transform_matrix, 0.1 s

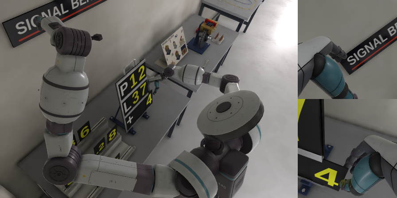R 747 -350 159, -26 29 -92, 95 24 -19, 26, tips 21 35 153, 30 81 154, 5 82 155. L 718 338 962, 49 0 -87, -87 0 -49, 119, tips 21 14 152, 30 -130 154, 6 -130 154. Camera -5 595 1511, 40 -50 -77, -68 -73 11
right matrix: -0.163 0.952 -0.258 0.747 0.925 0.239 0.295 -0.350 0.342 -0.190 -0.920 0.159; gripper: 0.026; thumb: 0.021 0.035 0.153; index: 0.030 0.081 0.154; middle: 0.005 0.082 0.155
left matrix: 0.002 -0.869 0.495 0.718 -1.000 0.001 0.005 0.338 -0.004 -0.495 -0.869 0.962; gripper: 0.119; thumb: 0.021 0.014 0.152; index: 0.030 -0.130 0.154; middle: 0.006 -0.130 0.154

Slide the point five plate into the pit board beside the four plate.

right matrix: -0.125 0.954 -0.273 0.756 0.906 0.222 0.361 -0.354 0.405 -0.202 -0.892 0.150; thumb: 0.021 0.034 0.154; index: 0.029 0.080 0.155; middle: 0.005 0.081 0.155
left matrix: 0.002 -0.869 0.495 0.717 -1.000 0.001 0.005 0.338 -0.005 -0.495 -0.869 0.962
